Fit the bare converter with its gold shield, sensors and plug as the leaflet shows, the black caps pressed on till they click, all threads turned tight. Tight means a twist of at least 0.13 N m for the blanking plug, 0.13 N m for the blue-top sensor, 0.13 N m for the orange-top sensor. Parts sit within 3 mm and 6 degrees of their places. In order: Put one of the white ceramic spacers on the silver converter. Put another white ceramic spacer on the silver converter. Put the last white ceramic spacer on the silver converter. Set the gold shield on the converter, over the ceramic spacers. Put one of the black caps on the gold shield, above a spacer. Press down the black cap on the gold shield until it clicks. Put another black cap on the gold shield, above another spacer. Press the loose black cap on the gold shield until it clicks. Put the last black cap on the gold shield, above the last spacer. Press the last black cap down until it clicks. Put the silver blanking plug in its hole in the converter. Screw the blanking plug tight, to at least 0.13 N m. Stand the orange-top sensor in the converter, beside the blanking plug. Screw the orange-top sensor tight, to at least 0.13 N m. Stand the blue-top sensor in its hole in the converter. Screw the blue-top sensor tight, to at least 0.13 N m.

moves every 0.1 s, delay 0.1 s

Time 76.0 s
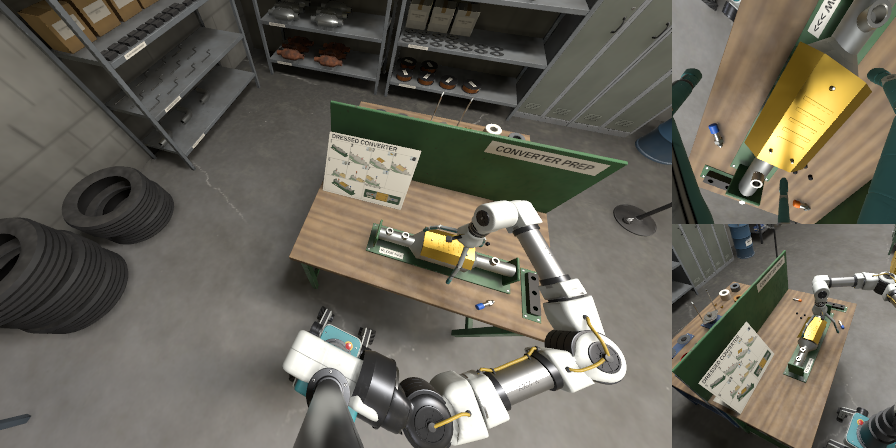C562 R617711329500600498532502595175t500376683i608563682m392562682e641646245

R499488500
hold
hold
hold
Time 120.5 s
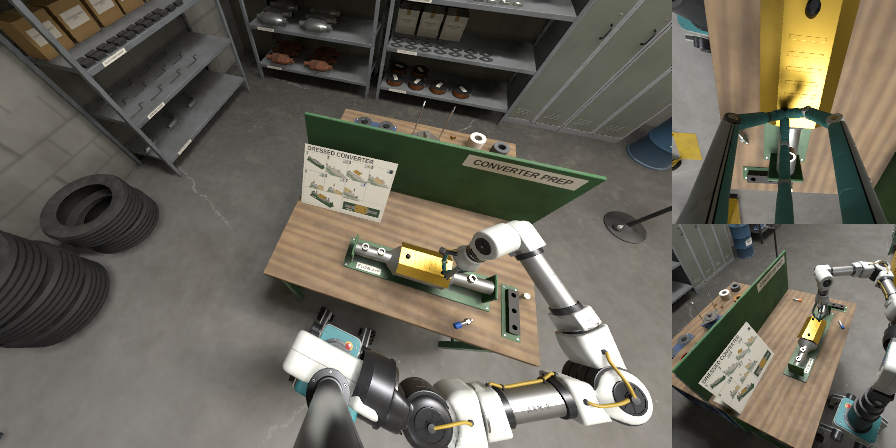C562 R607707310500600501569499572000t500496699i506505699m494505700e645647231

R499501500t500485500i510505500m490505499
R499493500t500481501i513507501m486507500
R502480498t500482502i511506501m487507501
R509470497501501500500t500494501m494503501e500489491
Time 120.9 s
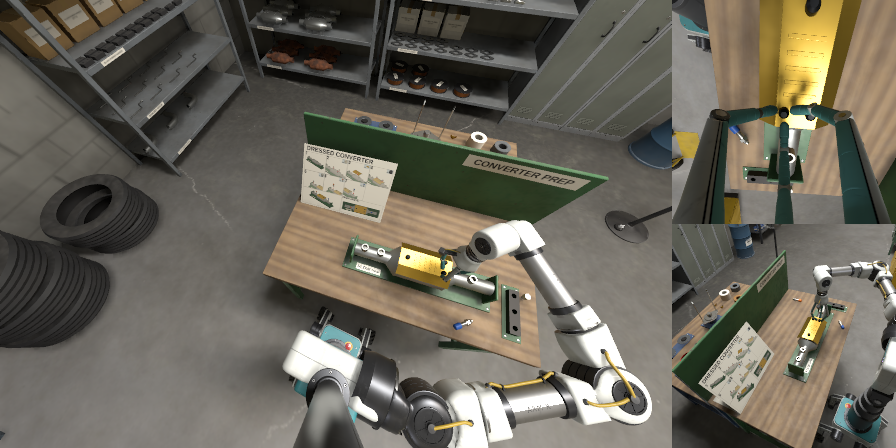C562 R606707309500600500569500572027t500479699i517510699m483510699e644647230

R527478494500503500500t500499500
R545493491500505500500t500502500
R559507489500507500500
R566514487500507499500
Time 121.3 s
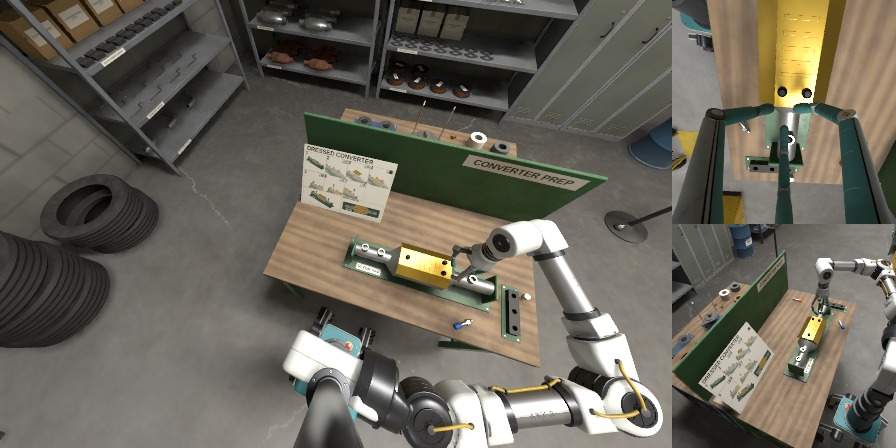C562 R617702307500600500571500570033t500477700i520511700m480512700e644645226

R568516487500507499500
R568516487500507499500
R568516487500508499500
R569517487500508499500e500505483
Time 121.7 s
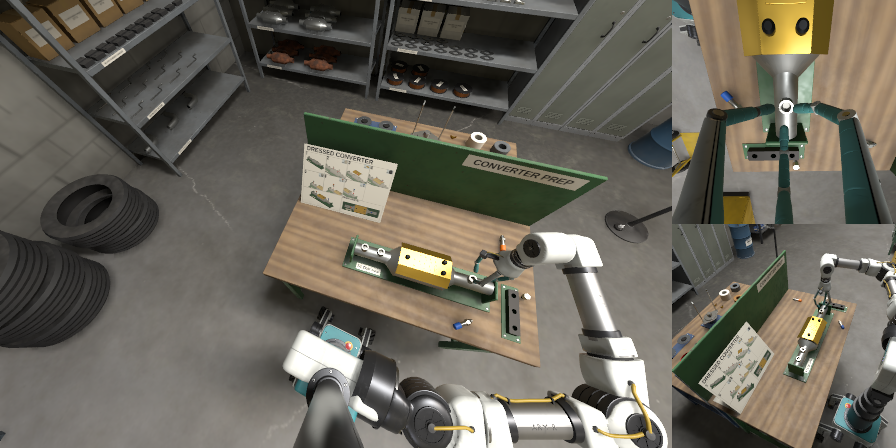C562 R639707303499600500577500564033t500477700i520511700m480512700e645648217

R568517487500507499500
R568517487500507499500
R568516487500507499500
R568516487500507499500
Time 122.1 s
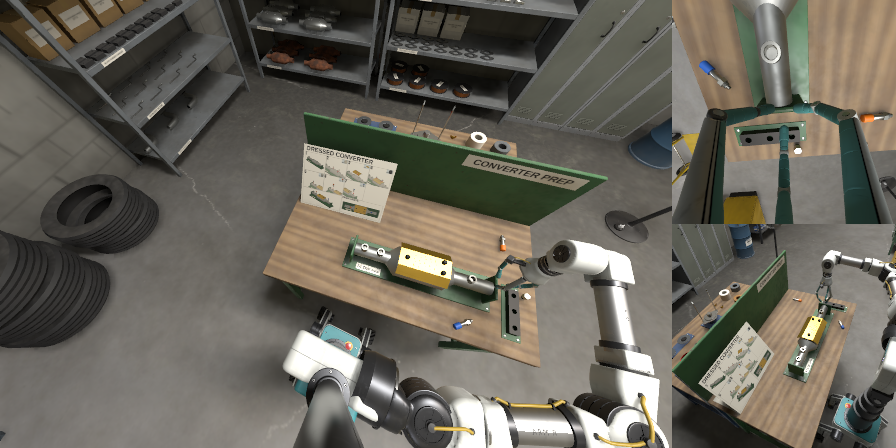C562 R661713299499600500582501557033t500477700i520511700m480512700e644650212

R568517487500507499500
R568517487500507499500
R567518487500508499500
R563519488500507499500
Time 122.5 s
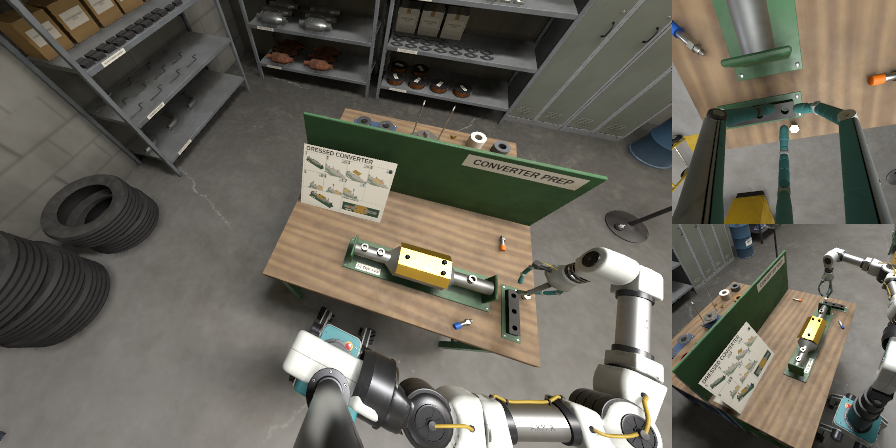C562 R684719295499600500586501550033t500477700i520511700m480512700e644652214

R549522491501506498500
R532525493501504498500
R517523496500503498500
R507518498
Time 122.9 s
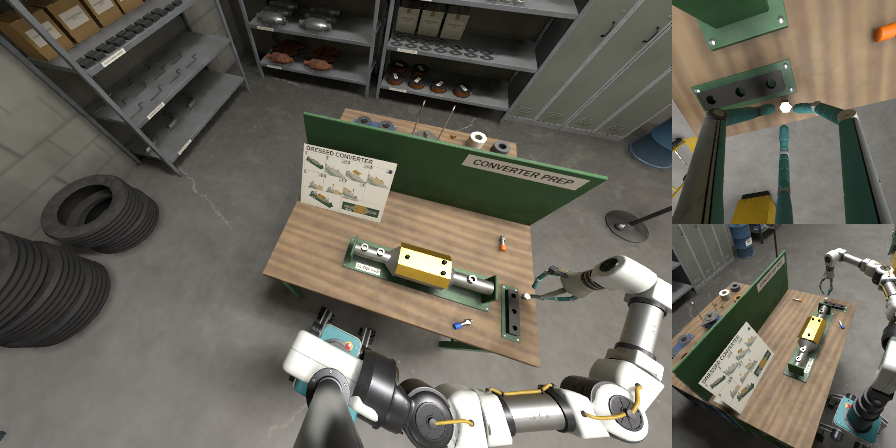C562 R700727292499600500590501545033t500477700i520511700m480512700e644654221

R501512500
R499508499
R498504499e500500504
R498503499
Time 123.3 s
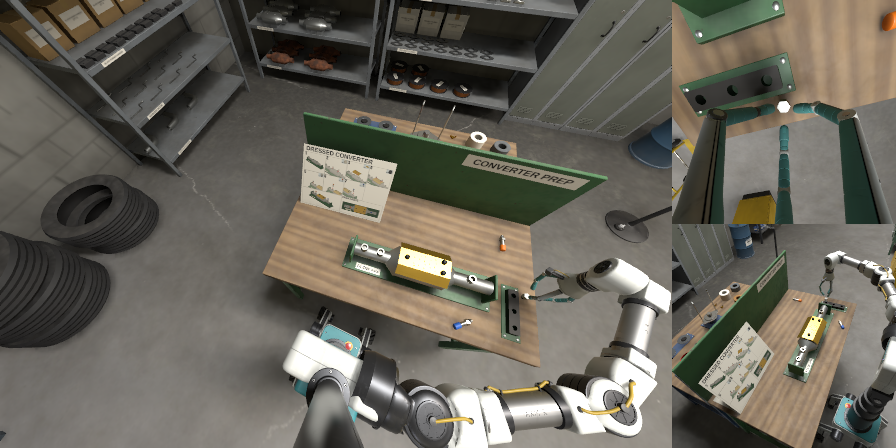C562 R701732292500600500590500544033t500477700i520511700m480512700e644655222

hold
hold
hold
hold
R498508499500498500500
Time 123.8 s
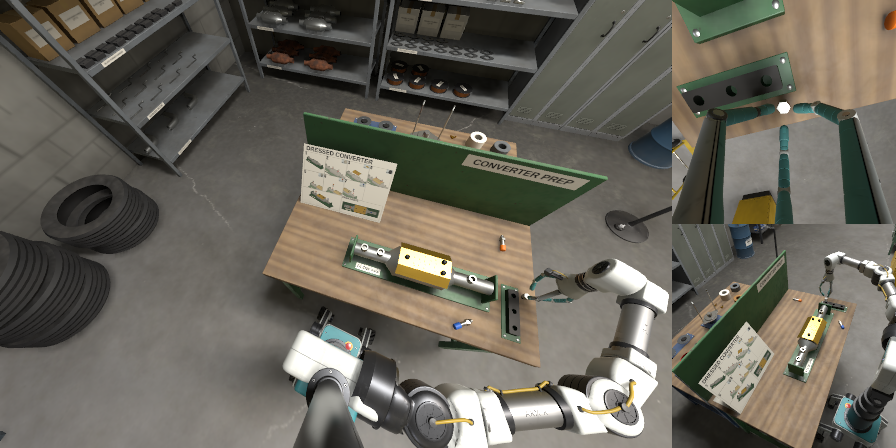C562 R701732292500600500590500544033t500477700i520511700m480512700e644655222

R497516500500496500500
R497523500500496500500
R497522500
R498518499
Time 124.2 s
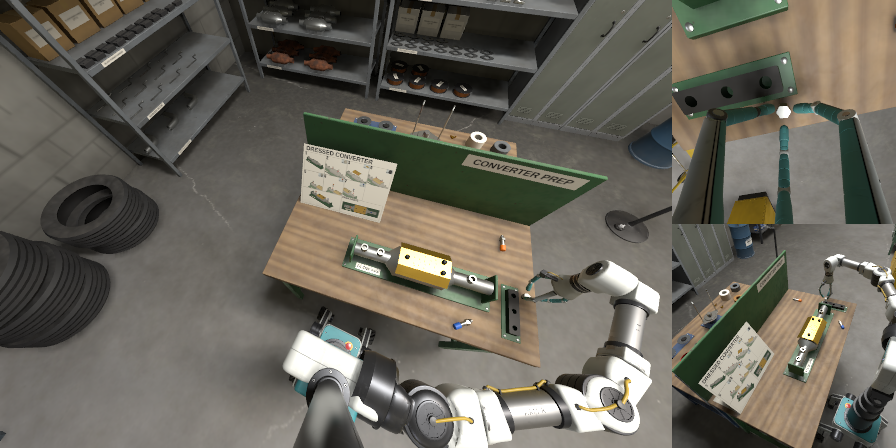C562 R701738292500600500588500547033t500477700i520511700m480512700e644656222

R498512499501499500500
R498507499
hold
hold
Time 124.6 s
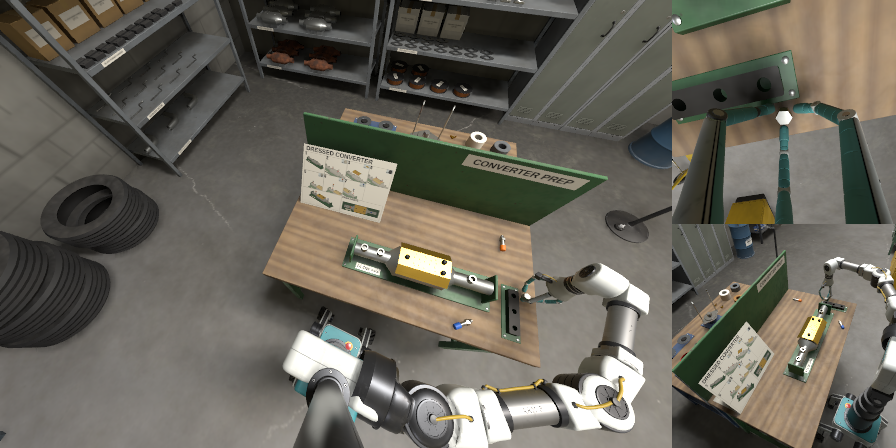C562 R701742292500600500588500548033t500477700i520511700m480512700e644658222

Rt500504500i498499500m503498500
Rt500506500i496498500m505497500
Rt500506500i496498500
Rt500506500i496498500m505497500
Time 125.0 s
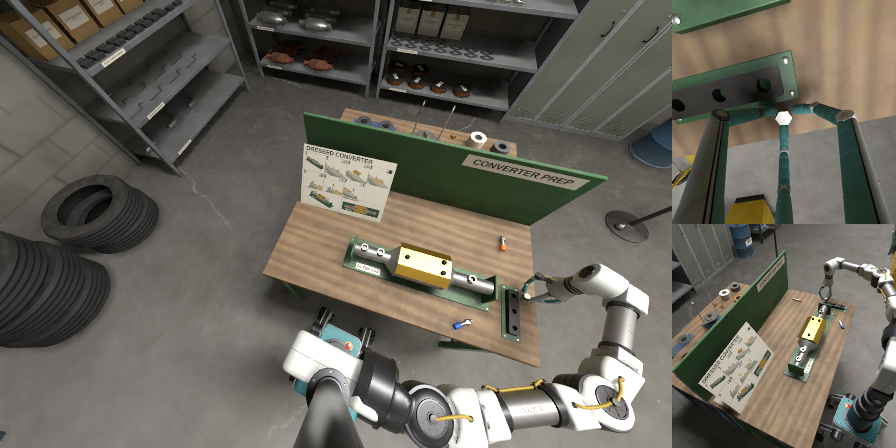C562 R701743292500600500588500548025t500482700i517510699m484510700e644659222

Rt500506500i496497500m505497500
Rt500501500i496497500m501499500
Rt500503499i497498499m504497499
Rt500508497i492496497m509494496
Rt500510496i490495496m512493495
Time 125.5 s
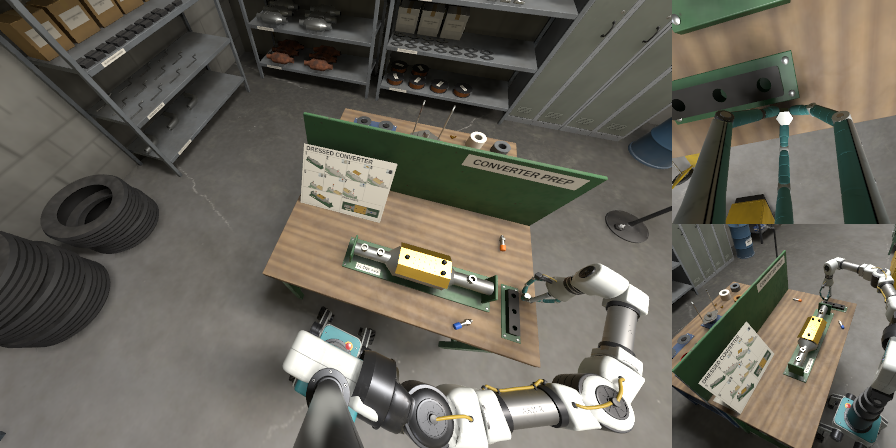C562 R701743292500600500588500548019t500485700i514508700m485509700e644659222

hold
Ri491494496
Rt500508498
hold
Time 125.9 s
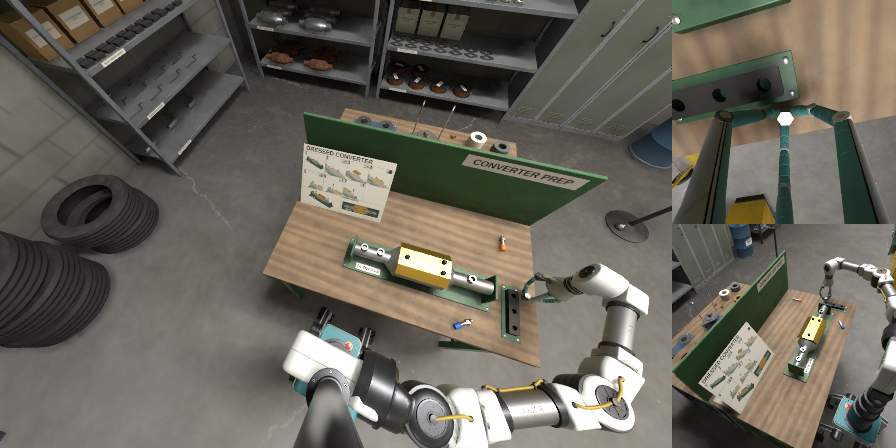C562 R701743292500600500588500548017t500487699i514508699m486509700e644659222

hold
R496484500
R492470501500498500500
R484455503500494500500
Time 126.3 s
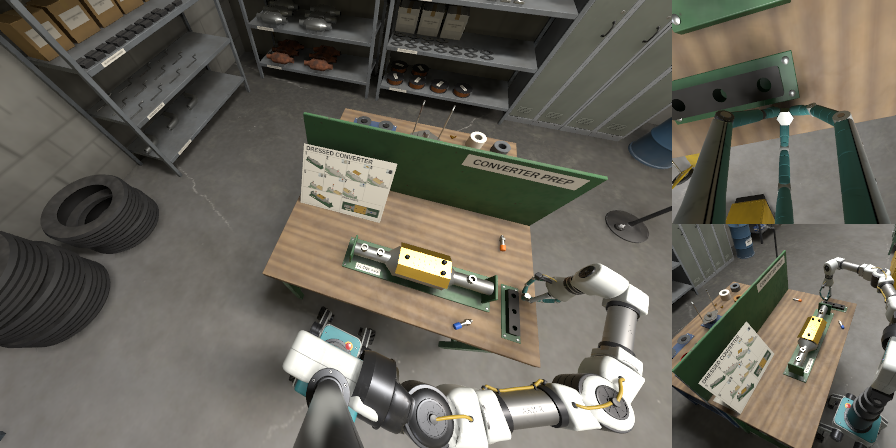C562 R701742292500600500588500548017t500487699i514508699m487509700e644658222

R475446505500489500500
R469441508500485500500i489495496m510492496
R465438508500483500500t500510497i488494496m512491495
R462438509499483500500t500511496i487493495m514491494
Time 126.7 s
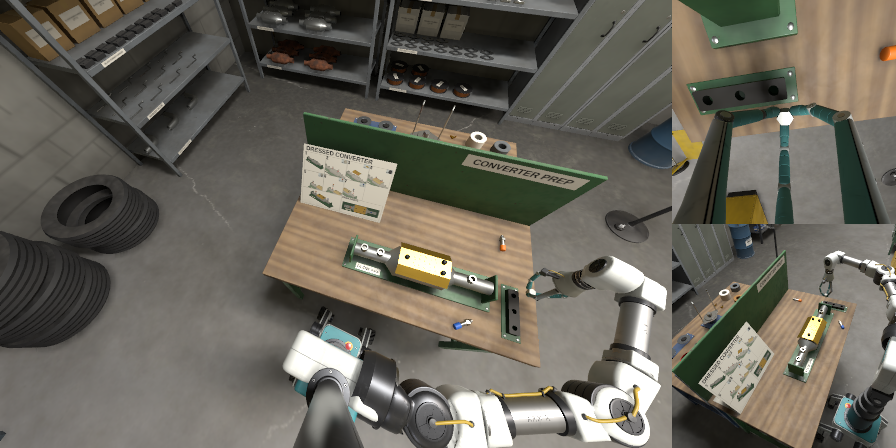C562 R695727294500600501583499556017t500487699i514508699m486508700e644653218

R458440510499482500500i487492495m515491494
R452446512499482500500
R446454514500481500500
R439466515500481500500i486492495e500490502
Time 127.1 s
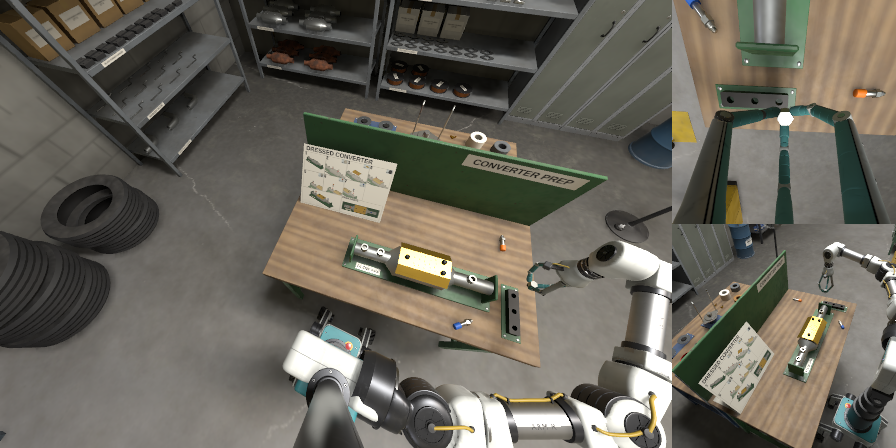C562 R682707297501600500570499572017t500487699i514508699m487508700e644648217

R434477516500481501500e500492505
R431487517499482501500e500493506
R429494518499482501500
R429497518500483501500
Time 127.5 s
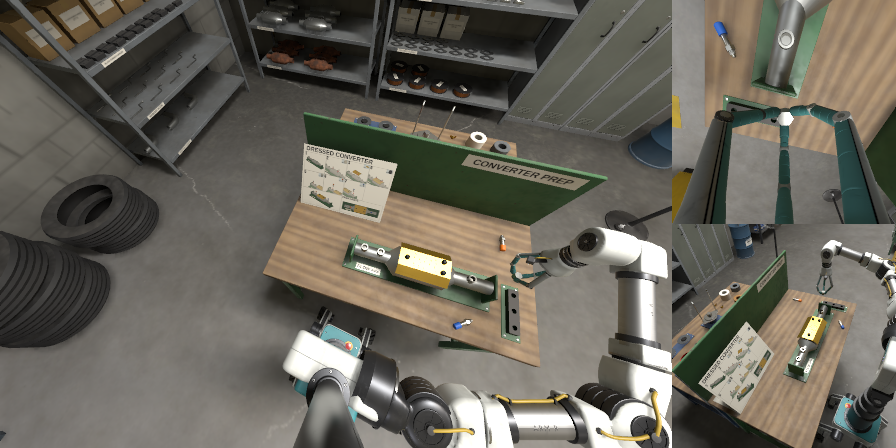C562 R662699303501600500553499585017t500487699i514508699m487508700e644646218

R428498518500483501500t500507498i491494497m510493496
R428499518500483501500
R428499518500483501500
R429499518500483500500
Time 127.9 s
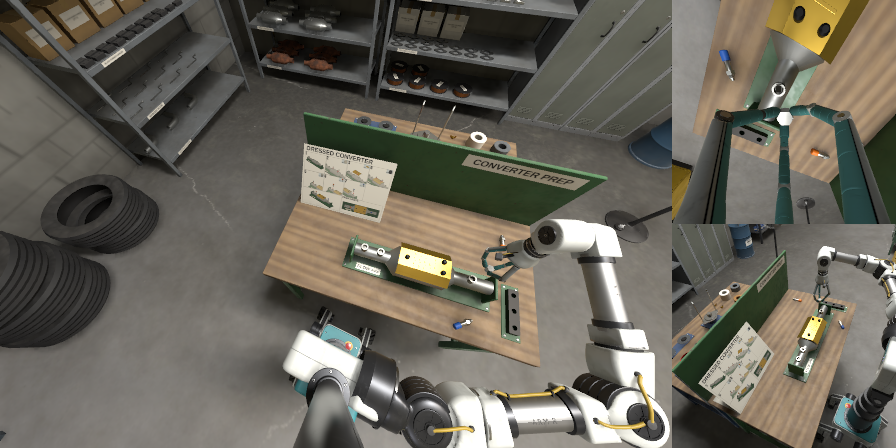C562 R639698310501600500535500594017t500487699i514508699m486508700e644645223

R429498518500483500500e496496531
R429499518500482500500e494494535
R429499518500482501500e492493538
R429499518500483501500e491494538
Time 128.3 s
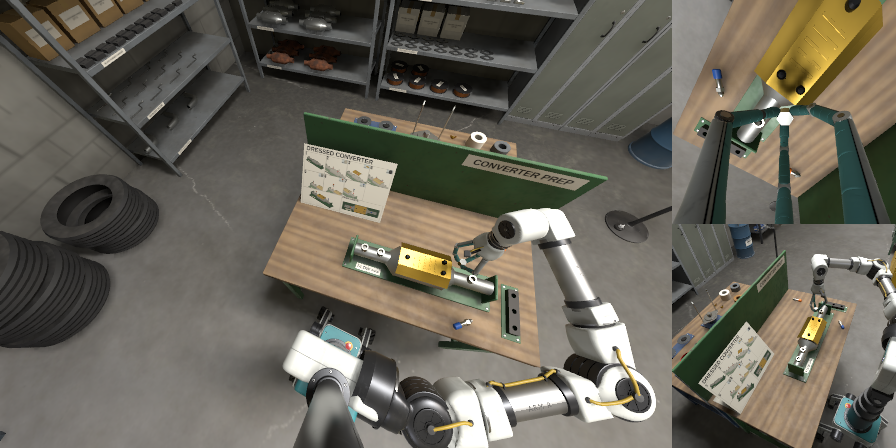C562 R616698316501600500516500599017t500487699i514508699m486508700e643643233

R429499517500483501500e488494542
R429499518500483501500
R428498518500483501500
R428499518500483500500
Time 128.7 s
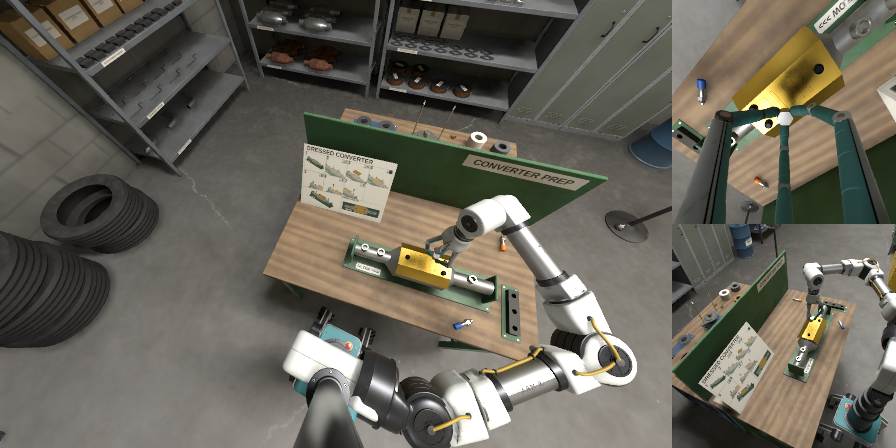C562 R594699322501600500497500600017t500487699i514508699m486508700e639640248

R429499518500483500500
R429499518500482500500e472493549
R429499518500482501500
R429498518500483501500
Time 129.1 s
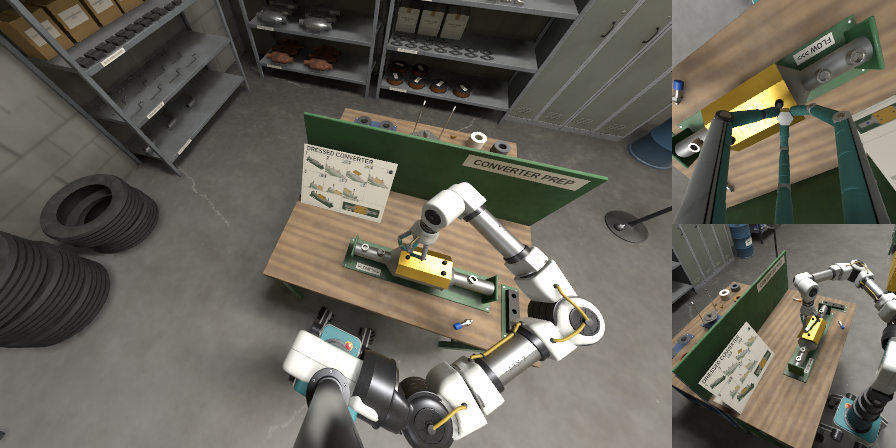C562 R571699328501600500477501597017t500487699i514508699m486508700e631639266

R429499517500483501500
R432501517501483500500
R437505515501484500500
R451511511501486500500t500508498i489494496m511492496
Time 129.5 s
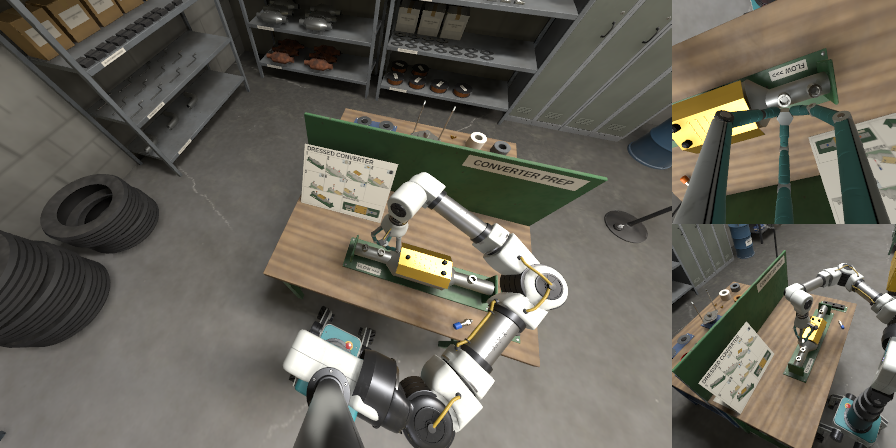C562 R549699335500600499458501591017t500487699i514508699m486508700e619638282

R467517508500490501500t500509497i488494495m512491495
R482519504500494501500t500508497i490495496m510493496e492508509
R491516502e497506504
R495511500501498500500t500508498e499505502
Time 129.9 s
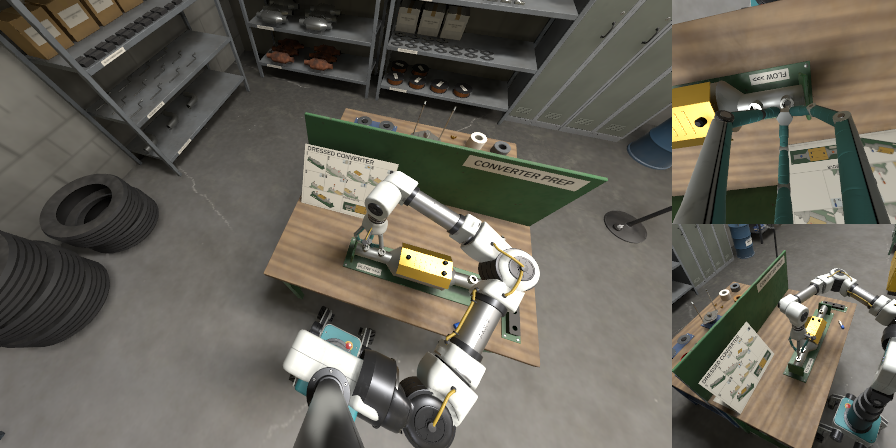C562 R537704338500600499447501585017t500487699i513508699m486508700e611640291

R497507500501499500500i491494497e501504500
R498505499
R499503499
R499502499
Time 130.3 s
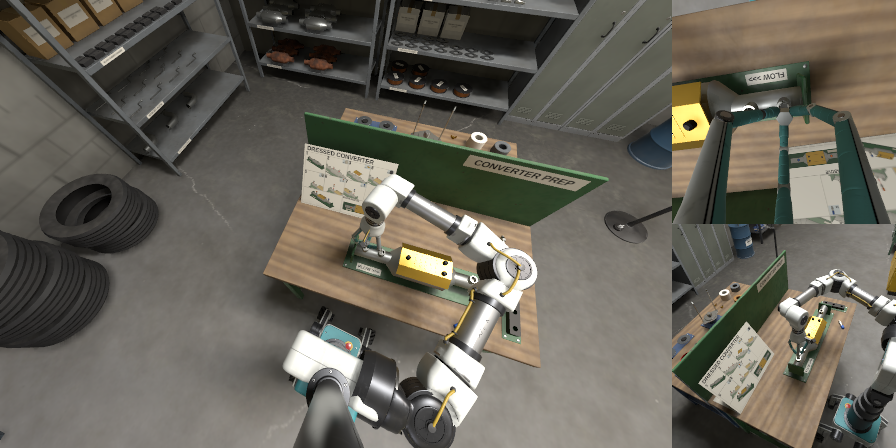C562 R535707338500600500446500584017t500486700i513508699m486508700e610640291

hold
hold
hold
hold
hold
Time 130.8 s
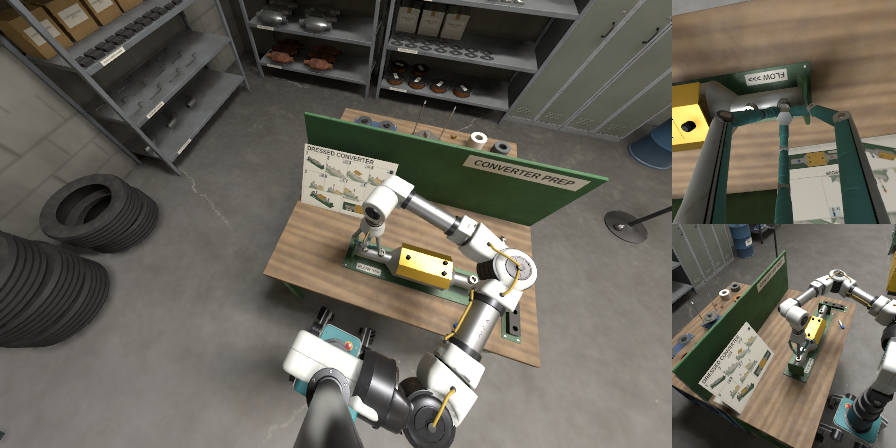C562 R535708338500600500446500584017t500486700i513508699m486508700e610640291

R499505499
R499510499
R499513499
R499512500
R499509500
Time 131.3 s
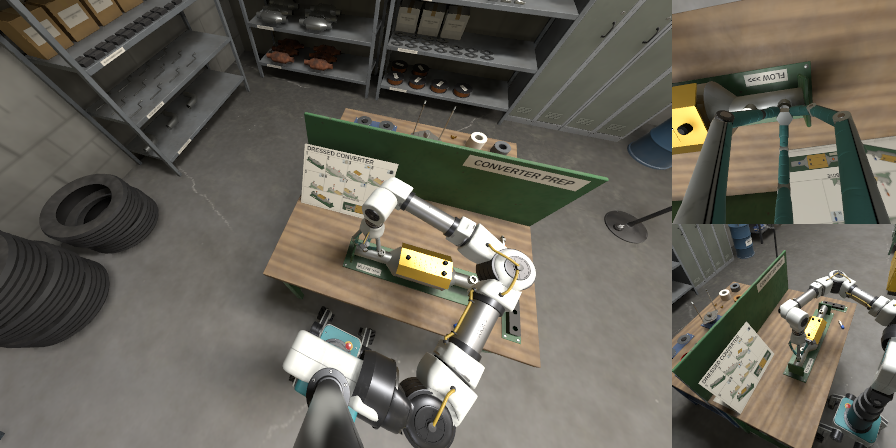C562 R535711338500600500446500584017t500486700i513508699m486508700e611642291

R499506499
R499504499
hold
Ri490493496m512493495
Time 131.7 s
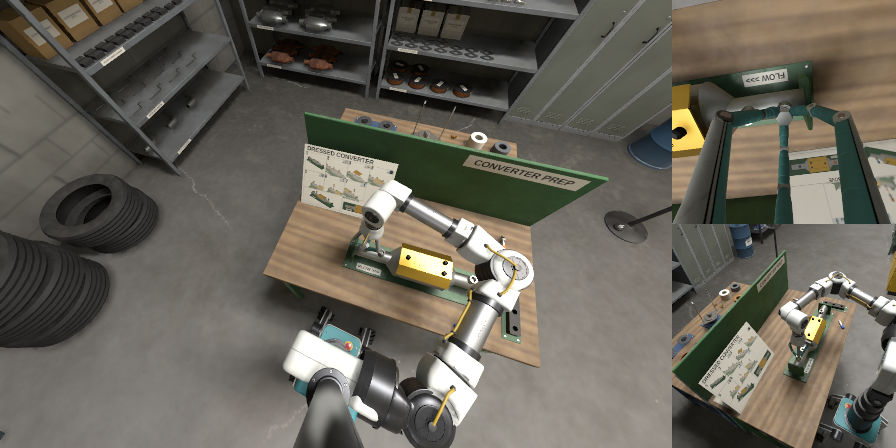C562 R535713338500600500446500584017t500487700i514508699m486508700e611643291

Ri491494497m511494496
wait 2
R498501500t500510496i488492495m513492495
R498503500500504500500t500511496i487491495m515491494
R498503500500522500500
R499502499500544500500
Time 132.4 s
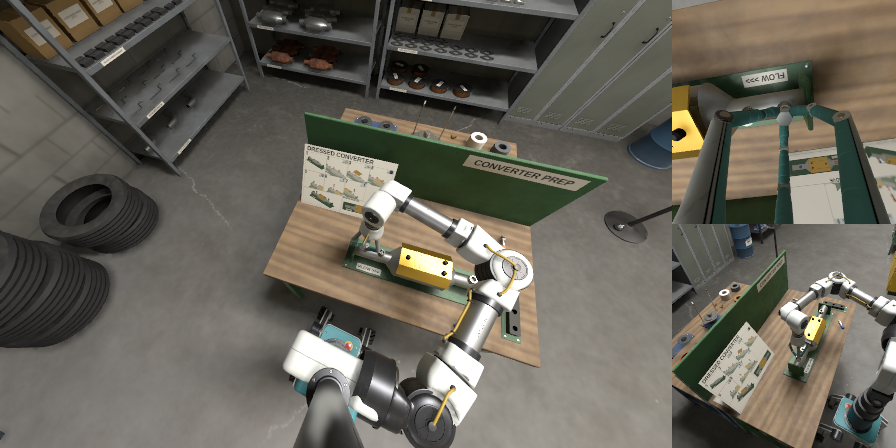C562 R535714338500600500448500585017t500487699i514507699m487508699e611644291

R499502499500561500500i486493495m514491495
R498502499500569500500
R498502500500572500500e500494499
R499502500500572500500
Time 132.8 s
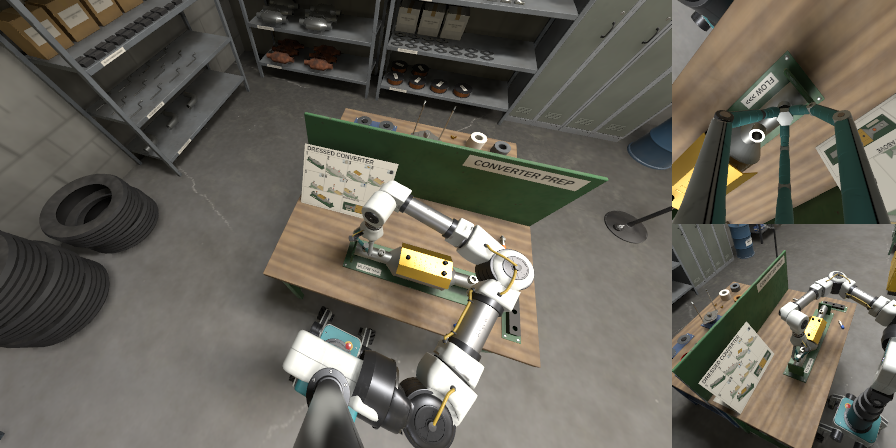C562 R535714338500600500510500599017t500487699i514507699m487509699e611643291

R499502500500573499500
R499502500500573499500
R499502500500573499500i485494495m512490495
R500502500500573500500e502494497
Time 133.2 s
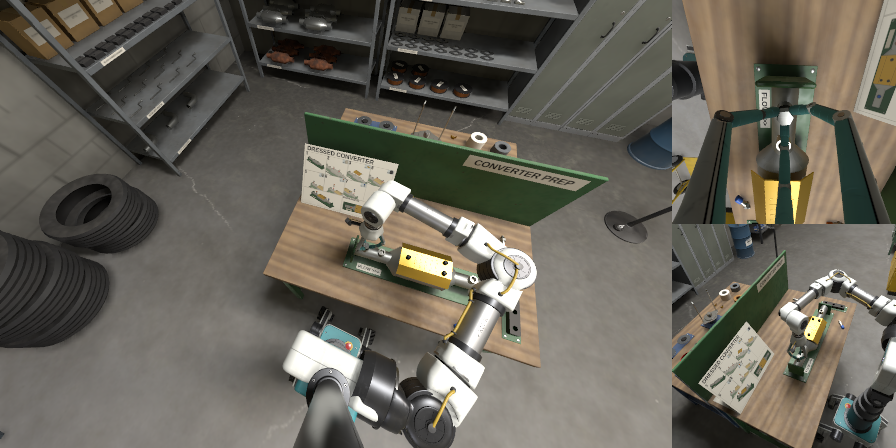C562 R535714338500600500579500561017t500487699i514507699m488509699e610640291

R500502499501573500500
R500502499500573500500
R500502499500573499500
R500501499500573500500e500492498
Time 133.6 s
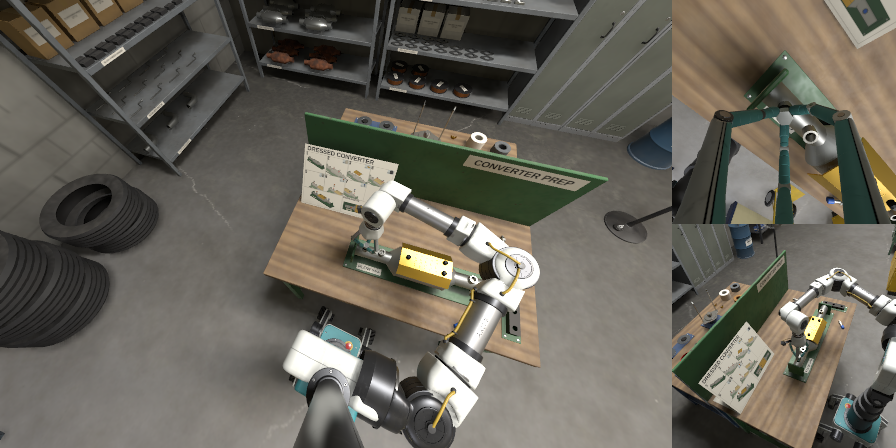C562 R535714338500600500599500484017t500486699i514507699m487508699e611638291

R500501498500573499500
R500501498500573499500
R500502498500573500500e500489497
R500501498500573500500
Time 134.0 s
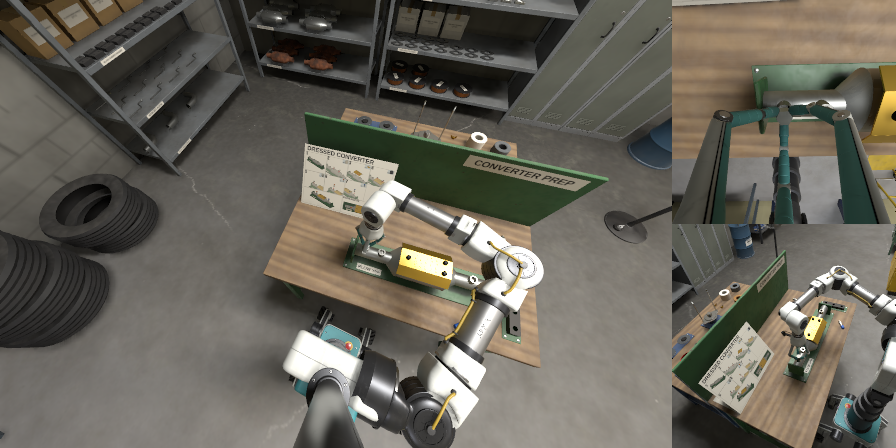C562 R536714338500600500556500417017t500486699i514507699m487507699e610635290

R500501498500573500500
R499501498500573500500i485496495
R499501498500573499500
R499501498500573499500
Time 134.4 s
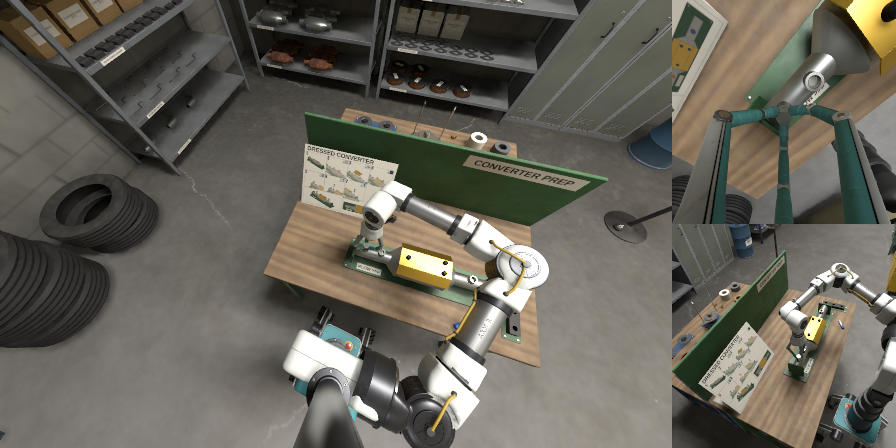C562 R536714338500600501479501402017t500486699i513507699m486507699e610631289

R499501498500572500500i487495496e495488499
R499501498500572500500
R499501498500573500500
R499501498500573500500
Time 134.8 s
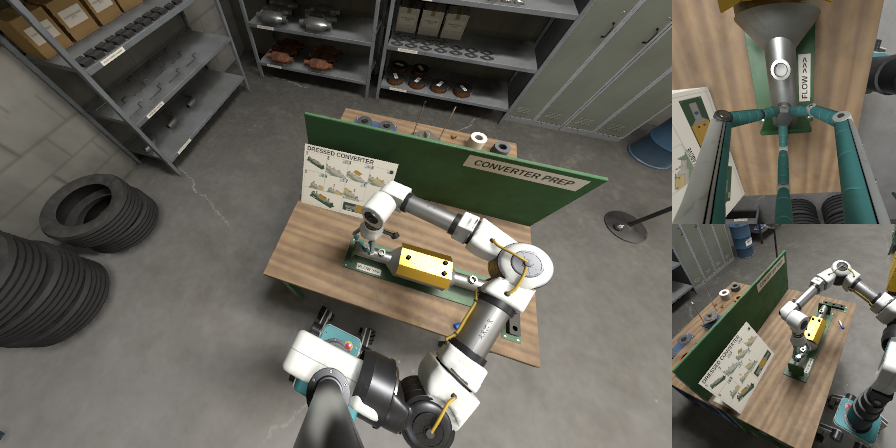C562 R536714338500600501415501448017t500486699i513508698m486507699e608627289

R498501499500573500500i488493496m515492495
R498501499500569500500e495487498
R498501499500550500500
R499501499500529500500
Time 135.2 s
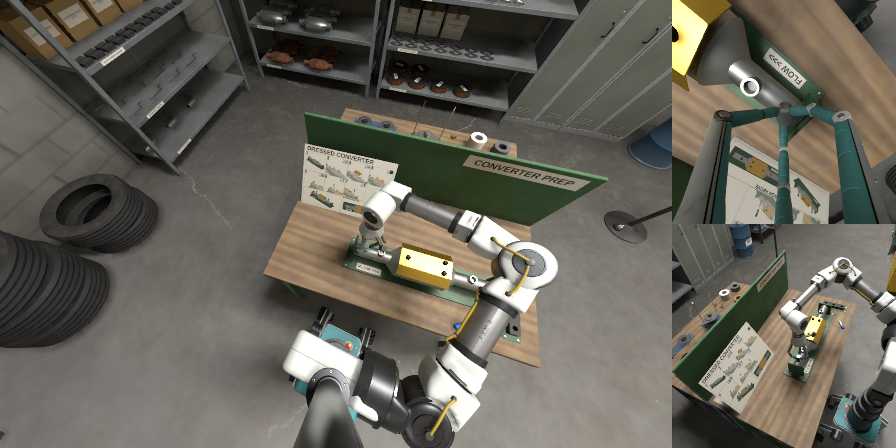C562 R536714338500600500403500524017t500486699i513508699m486508699e607622288

hold
hold
hold
hold
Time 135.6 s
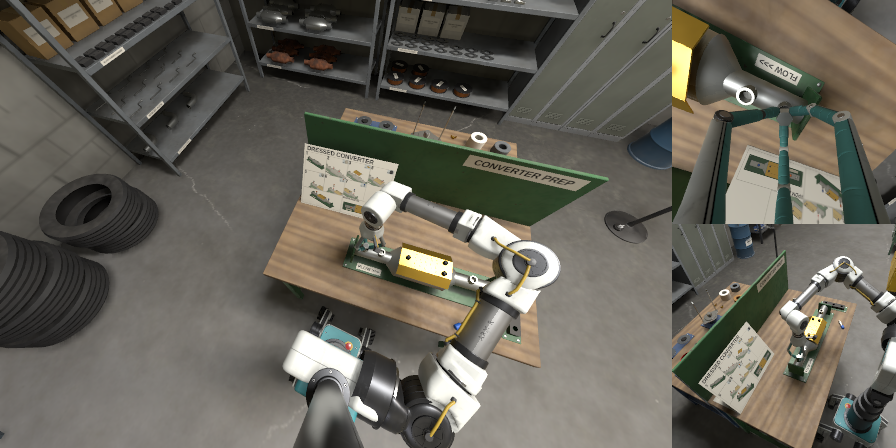C562 R536714338500600500408500540017t500487699i513508699m486508699e606620288

R498500499500492500500t500506499i493496498m507495498
R498499500500482500500t500499500i500500501m500500501
R498499500499464500500i501500500m499501500
R498499500499449500500t500499500i502500500
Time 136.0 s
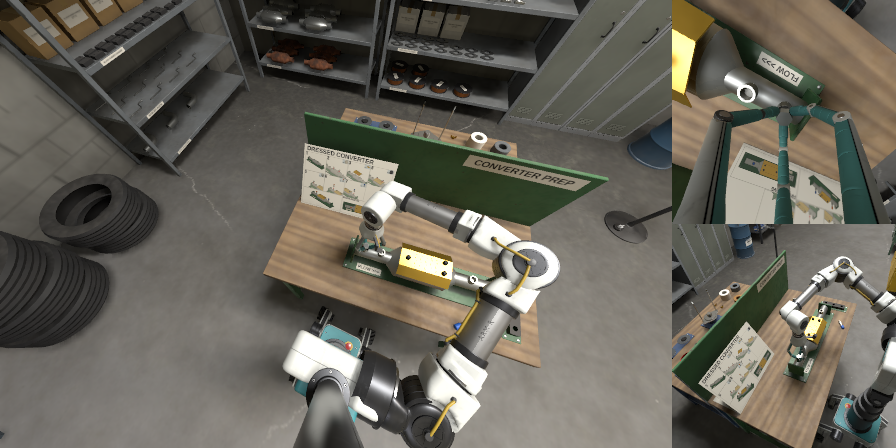C562 R535714338500600500404500529020t500485699i514509700m485508700e606621288

R498499500500438500500t500498499i502501499m499502499
R498499500500433500500t500498500i502501500m499502500e505514502
R498499499500431500500t500494500i505502500m496503500
R498499500500430500500t500494500i504502500
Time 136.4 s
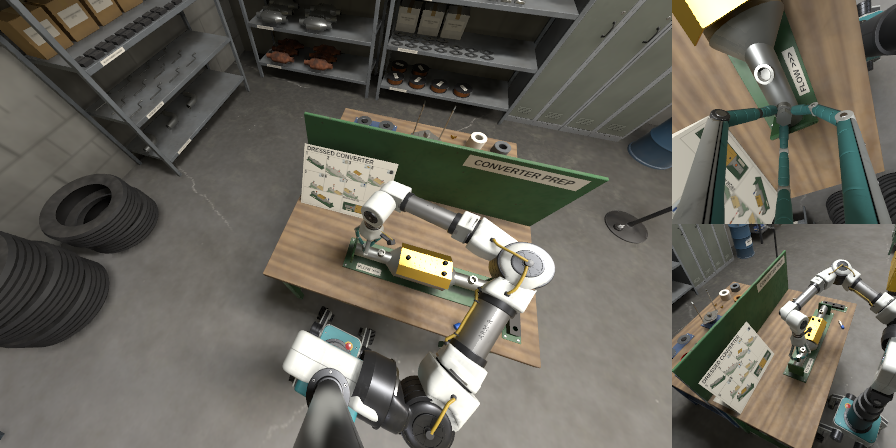C562 R535714338500600500407500462025t500482699i516510699m483510699e607625289

R499499500500430500500t500496500m498501500
R499499500500430500500e505513501
R499499499500430500500t500501500
R499499499500430500500
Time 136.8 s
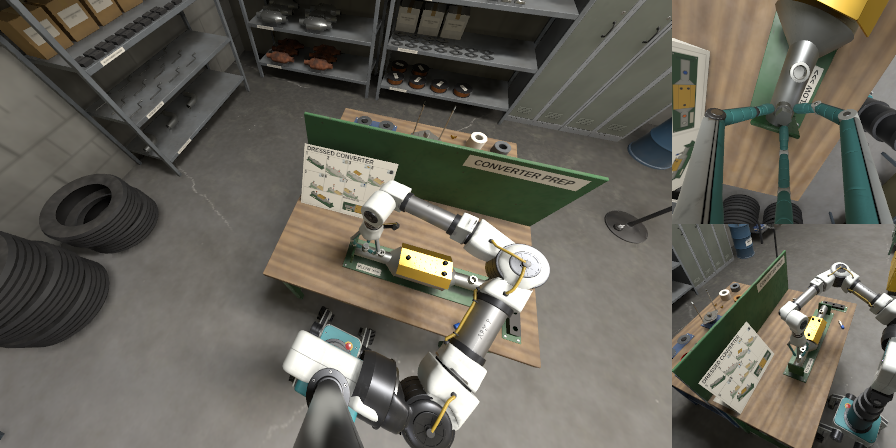C562 R535714338500600500462500408034t500476699i520512699m480512699e608630289

R499499499500431500500
R499500500500431500500e503511501
R498499500500430500500
R498499499500430500500
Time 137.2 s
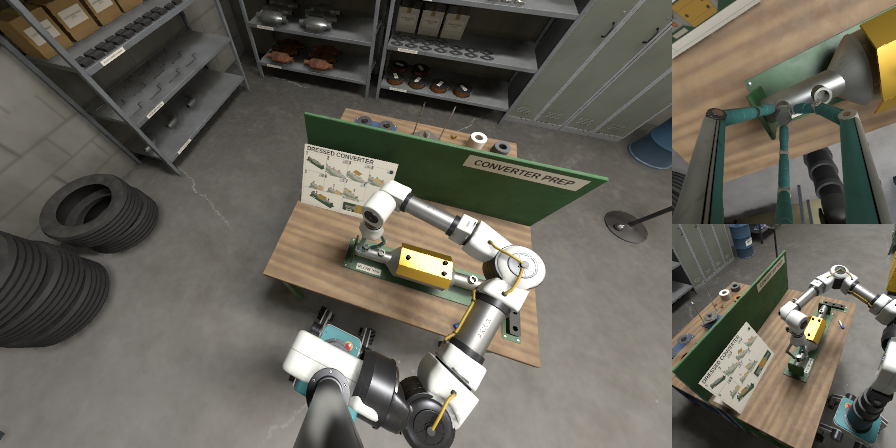C562 R535714338500600500538500407033t500477699i520512699m480512699e609633290

R498499499500430500500
R499499499500430500500e503510500
R499499499500430500500
R499499500500430500500
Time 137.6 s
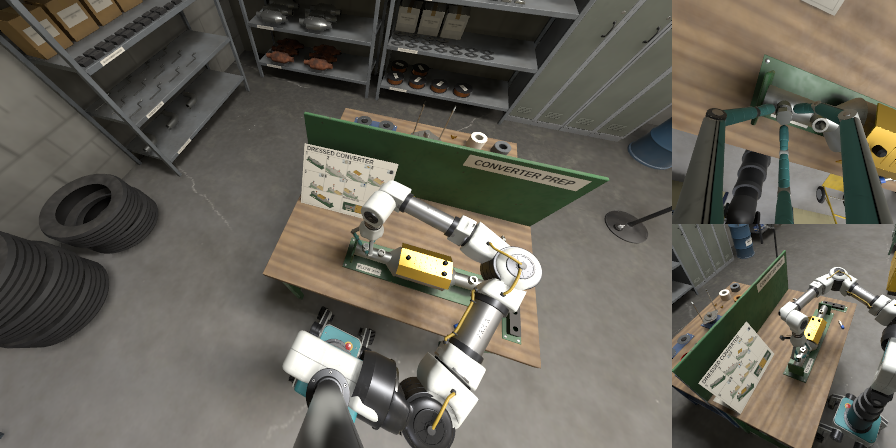C562 R535714338500600500593500462033t500477699i520512699m480512699e610636290

R499500500500431500500
R499499500500431500500e502508500
R499499499500430500500
R498499499500430500500
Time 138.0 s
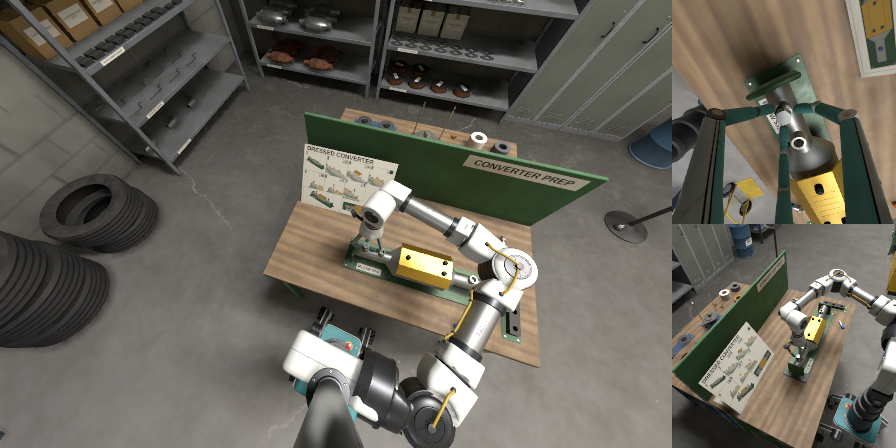C562 R535714338500600500592500538033t500477699i520512699m480512699e610640291

R498499499500430500500
R498499500500430500500t500502500i499499500m502499500e500506501
R499500500500430499500t500504500i497498500m504498500
R499499499500434500500t500504500m504498500
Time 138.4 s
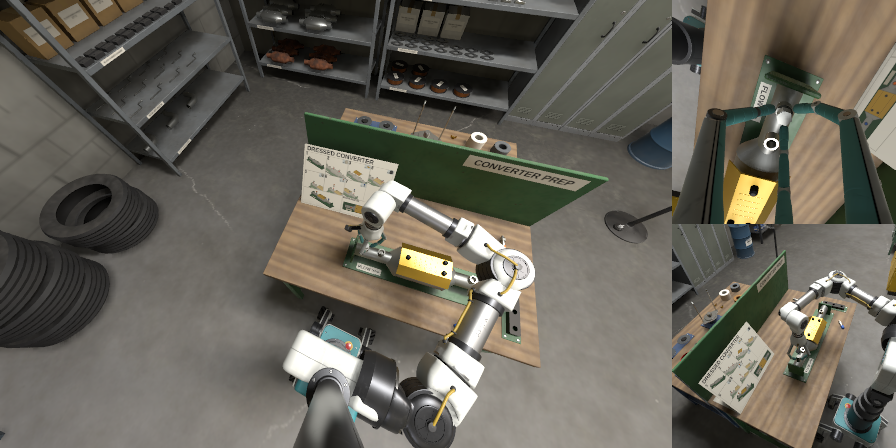C562 R535714338500600500538500593031t500479699i519511699m481511699e611642291

R499499499500452500500t500504500i497498500m504498500
Rt500504500i497498500m504497500
Rt500504500i497498500m504497500
Rt500504500i497498500m504497500
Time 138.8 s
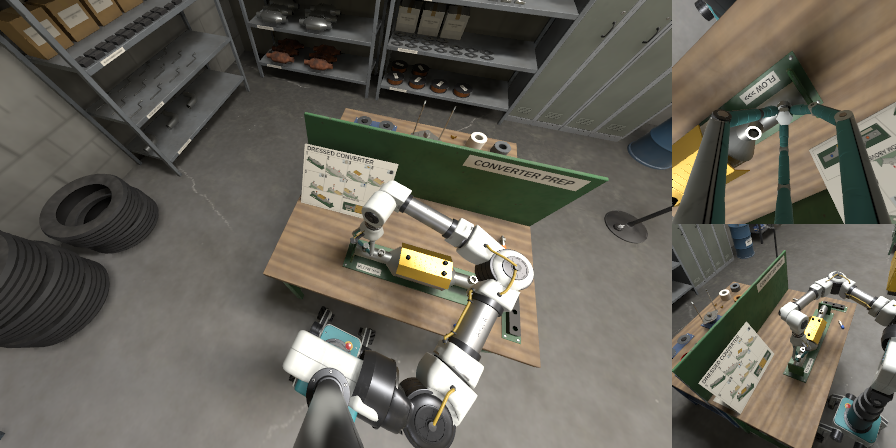C562 R535714338500600500488500599021t500484699i515509699m486508700e611643291

Rt500501500i499500500m502499499
Rt500505498i495497498m507496497
R498500500500512499500t500509497i489494496m512493495
R498499500500534499500t500511496i487492495m515492494
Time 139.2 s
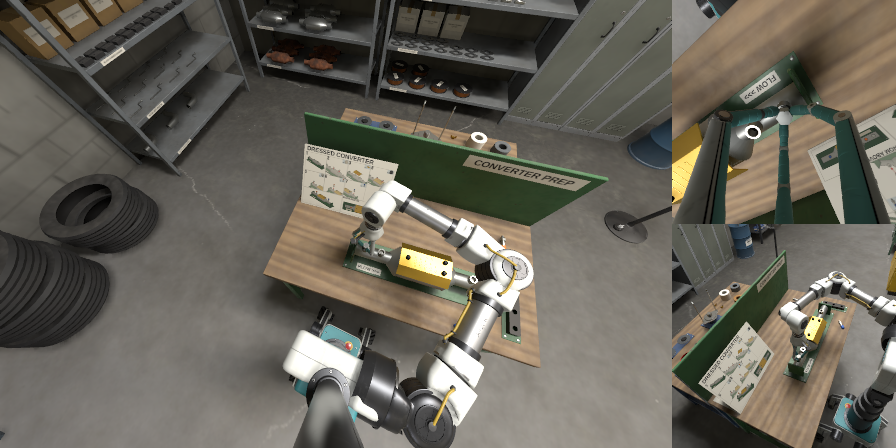C562 R535714338500600500487500599018t500485699i514508699m487508699e611643291

R498499500500554500500e500494499
R498499500500566500500t500507498i492496498m509494497
R498499500500570500500i491496497
R499499500500572500500
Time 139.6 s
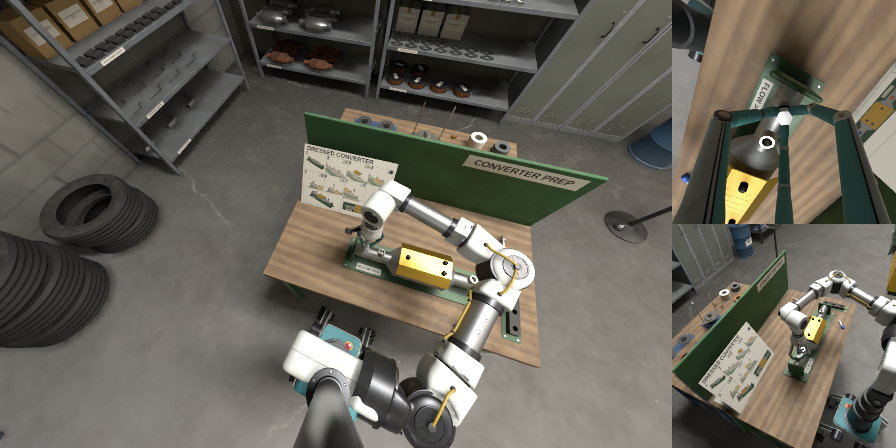C562 R535714338500600500544500590018t500485699i514508699m487508699e610642291

R499499500501572500500
R499499500501573500500e500492498
R499499499501573499500
R499499500500573499500
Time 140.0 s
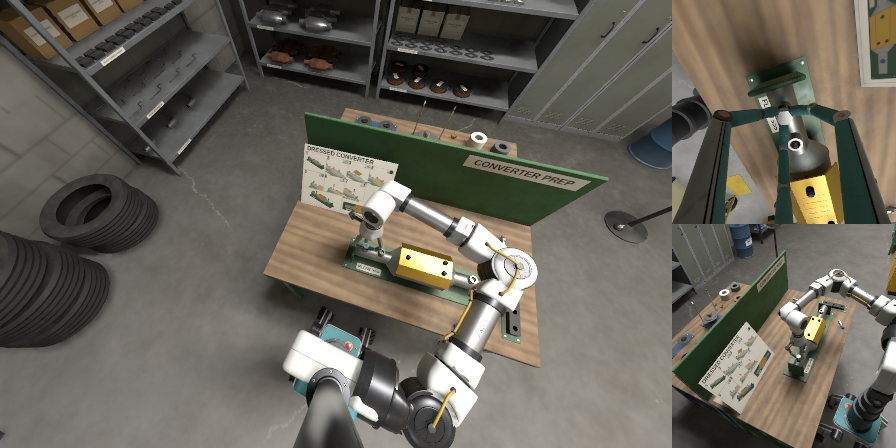C562 R535714338500600500595500530018t500485699i514508699m487507699e610640291

R499499500500573500500t500509497i490495497m512493496
R499499500500573500500t500507497i491496497m509494496
R499499499501573500500e501491497
R499499499500572499500m510494496
